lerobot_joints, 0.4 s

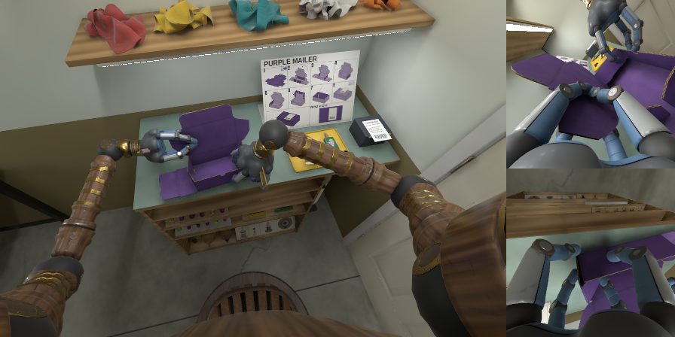R joints 52 48 -98 123 46 -86 17, 556 -38 909, 19 28 -94, 61 72 34, 58, tips 0 -39 179, 39 18 178, -9 38 177, -42 -3 180. L joints 64 35 -74 82 118 -78 0, 664 148 982, 6 -99 -9, -100 -6 -6, 0, tips 0 6 177, 12 4 180, 9 -12 178, -3 -9 172. Torso joints 412. Base. Head -7 57. Camera 103 -9 1643, 54 -7 -84, -13 -99 0
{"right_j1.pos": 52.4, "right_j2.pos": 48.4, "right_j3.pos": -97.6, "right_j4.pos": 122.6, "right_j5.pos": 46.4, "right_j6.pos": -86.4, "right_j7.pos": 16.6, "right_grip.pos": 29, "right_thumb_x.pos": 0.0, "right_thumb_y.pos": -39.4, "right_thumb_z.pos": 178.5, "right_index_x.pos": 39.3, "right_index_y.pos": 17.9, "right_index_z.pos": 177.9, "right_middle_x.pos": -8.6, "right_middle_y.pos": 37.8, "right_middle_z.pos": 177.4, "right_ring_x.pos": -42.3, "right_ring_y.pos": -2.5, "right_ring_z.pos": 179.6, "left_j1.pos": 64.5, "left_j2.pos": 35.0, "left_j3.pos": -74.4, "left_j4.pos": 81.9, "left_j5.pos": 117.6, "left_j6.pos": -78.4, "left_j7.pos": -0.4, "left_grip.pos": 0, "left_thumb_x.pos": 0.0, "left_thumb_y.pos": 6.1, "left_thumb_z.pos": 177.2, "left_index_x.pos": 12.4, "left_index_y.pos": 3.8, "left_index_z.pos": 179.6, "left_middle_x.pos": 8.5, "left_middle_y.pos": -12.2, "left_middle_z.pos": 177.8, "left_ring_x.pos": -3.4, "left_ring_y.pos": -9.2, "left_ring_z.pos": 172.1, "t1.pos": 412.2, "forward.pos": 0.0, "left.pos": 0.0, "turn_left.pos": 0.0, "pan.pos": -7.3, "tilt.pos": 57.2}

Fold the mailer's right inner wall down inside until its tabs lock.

{"right_j1.pos": 51.4, "right_j2.pos": 48.6, "right_j3.pos": -99.4, "right_j4.pos": 123.8, "right_j5.pos": 43.1, "right_j6.pos": -86.6, "right_j7.pos": 18.9, "right_grip.pos": 22, "right_thumb_x.pos": 0.0, "right_thumb_y.pos": -39.7, "right_thumb_z.pos": 178.6, "right_index_x.pos": 39.6, "right_index_y.pos": 2.5, "right_index_z.pos": 178.6, "right_middle_x.pos": -21.8, "right_middle_y.pos": 33.6, "right_middle_z.pos": 175.5, "right_ring_x.pos": -15.4, "right_ring_y.pos": 17.3, "right_ring_z.pos": 165.5, "left_j1.pos": 63.4, "left_j2.pos": 35.2, "left_j3.pos": -74.3, "left_j4.pos": 80.7, "left_j5.pos": 118.2, "left_j6.pos": -79.2, "left_j7.pos": -0.8, "left_grip.pos": 0, "left_thumb_x.pos": 0.0, "left_thumb_y.pos": -19.7, "left_thumb_z.pos": 157.9, "left_index_x.pos": -29.5, "left_index_y.pos": -1.9, "left_index_z.pos": 145.6, "left_middle_x.pos": 1.4, "left_middle_y.pos": 28.2, "left_middle_z.pos": 145.2, "left_ring_x.pos": 23.6, "left_ring_y.pos": -0.1, "left_ring_z.pos": 149.7, "t1.pos": 411.6, "forward.pos": 0.0, "left.pos": 0.1, "turn_left.pos": 0.0, "pan.pos": -7.3, "tilt.pos": 57.2}
